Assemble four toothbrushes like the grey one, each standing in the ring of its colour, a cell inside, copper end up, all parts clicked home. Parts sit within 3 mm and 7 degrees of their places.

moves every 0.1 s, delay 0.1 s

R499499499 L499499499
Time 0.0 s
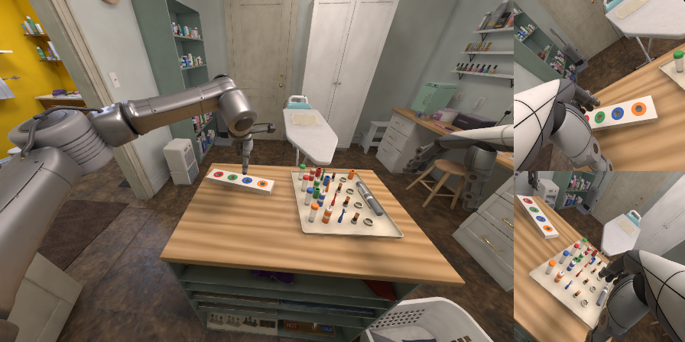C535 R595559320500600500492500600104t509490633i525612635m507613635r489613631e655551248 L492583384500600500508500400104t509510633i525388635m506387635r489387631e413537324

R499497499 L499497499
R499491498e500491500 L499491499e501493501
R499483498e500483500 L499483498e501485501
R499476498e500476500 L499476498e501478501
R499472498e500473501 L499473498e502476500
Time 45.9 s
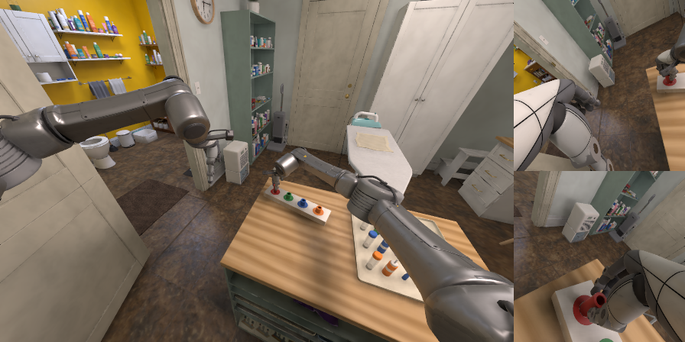C535 R528649428500600501499499600018t516533634i525567635m507567635r489546560e579583332 L466583372500600500508500400104t509510633i525388635m506387635r489387631e388536310

Rt498513496
Rt498513496
Rt498513496
Rt498513496
Rt497513496
Rt497513496
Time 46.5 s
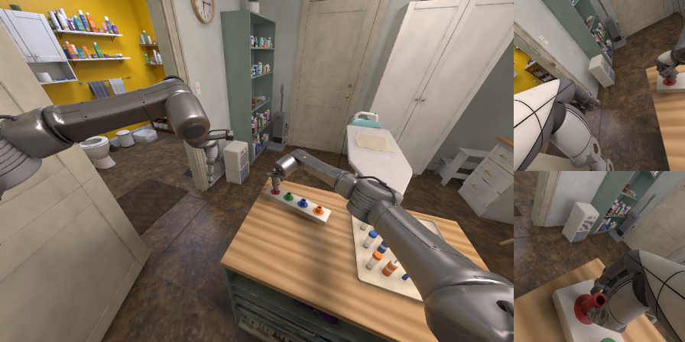C535 R528650428500600501499499600018t516533634i525567635m507567635r489546560e579583332 L466583372500600500508500400104t509510633i525388635m506387635r489387631e388536310

R501499498t497513496
Rt497513496
Rt497513496
Rt497513496
Rt497513496
R500502498t497513496
R500508498t497513496
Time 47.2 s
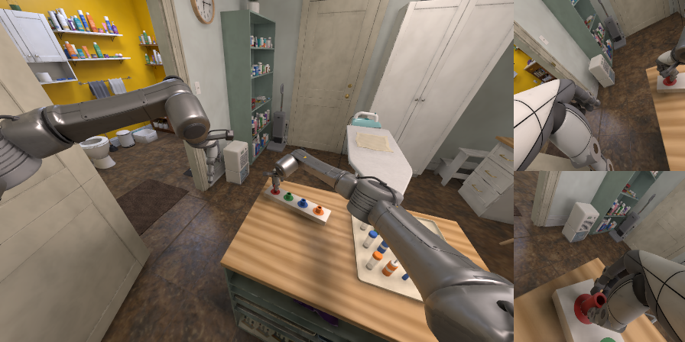C535 R528650428500600501499499600018t516533634i526567635m507567635r489546560e579583331 L466583372500600500508500400104t509510633i525388635m506387635r489387631e389536310

R500510498t497513496e490511499
R500507498t497512496e492508499
Rt497512496
Rt496512497
Rt496513497
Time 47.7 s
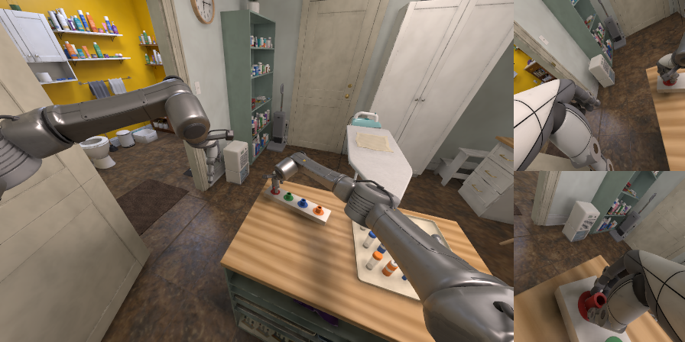C535 R528654428500600501499499600018t516533634i526567635m507567635r489546560e578586331 L466583372500600500508500400104t509510633i525388635m506387635r489387631e389536310

Rt496513497
Rt496513496
Rt498506498i499497499m500497499
Rt500500499i500499500m500499500
Rt500499500i500501500m500501500
hold
Rt500499500i500501500m500501500
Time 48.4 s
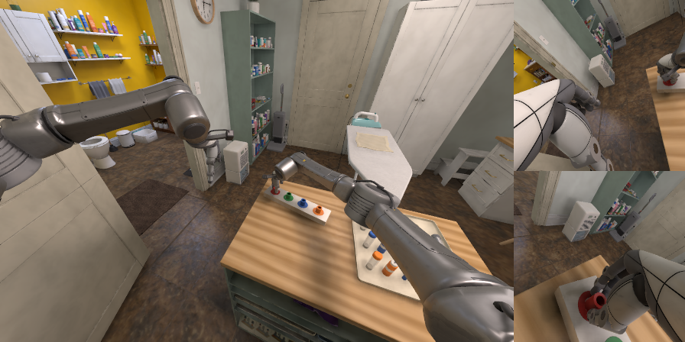C535 R528654428500600501499499600021t515531634i526568635m507568635r489546560e578586331 L466583372500600500508500400104t509510633i525388635m506387635r489387631e389536310

Ri500501500m500502500
R500498498t499495500i500506500m500506500r500500501
R500497498t499494500i500509500m500508500r500498505
R501490498t499496500m500506500r500499506
R501478498i500503500r500499506
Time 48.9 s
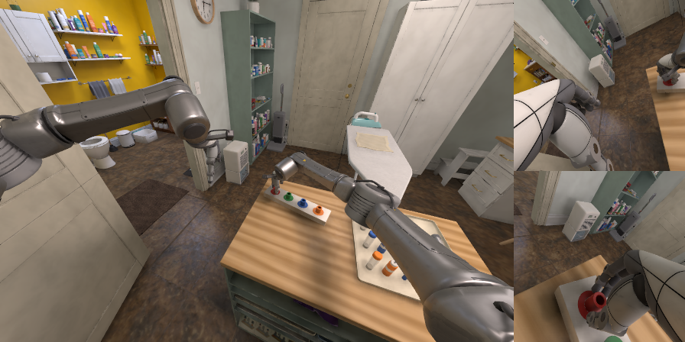C535 R528653427500600501499499600033t515526634i526575636m507575635r489545563e578586331 L466583372500600500508500400104t509510633i525388635m506387635r489387631e389536310

R508469495r500499506
R520466488500502500500
R533470481500503500500r500499503
R544481476500504500500r500500502
R550491473499504500500r500500501e545500480
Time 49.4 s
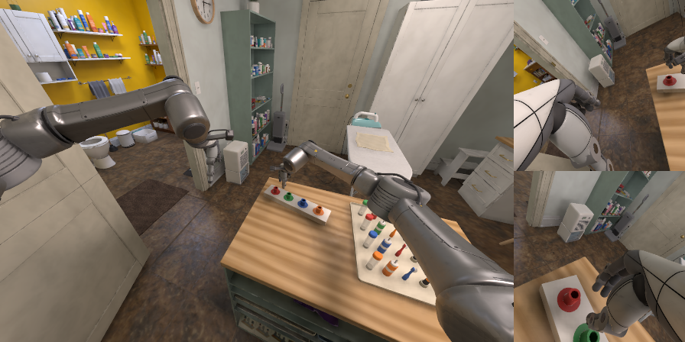C535 R538639422500600502502498600035t514526634i526576636m507576635r489544570e592579329 L466583372500600500508500400104t509510633i525388635m506387635r489387631e389536310

R550496473499504500500
R550499473499504500500
R550499473499504500500
R550499473499504500500
R549498473500504500500
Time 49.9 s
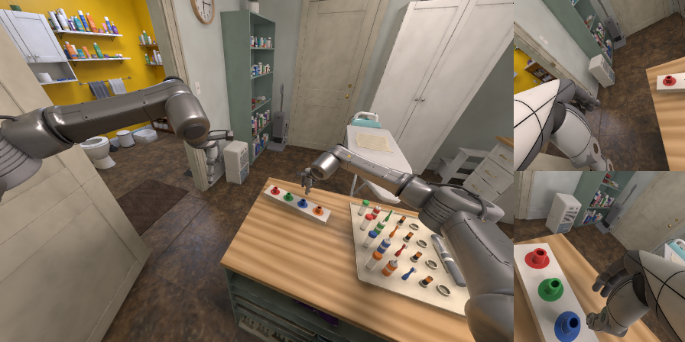C535 R564638408500600502509498600035t514526634i526576636m507576635r489544571e616578316 L466583372500600500508500400104t509510633i525388635m506387635r489387631e388536310

R550498473500504500500
R550498473499504500500
R549499473499504500500
R548499473500504500500
R549498473500504500500
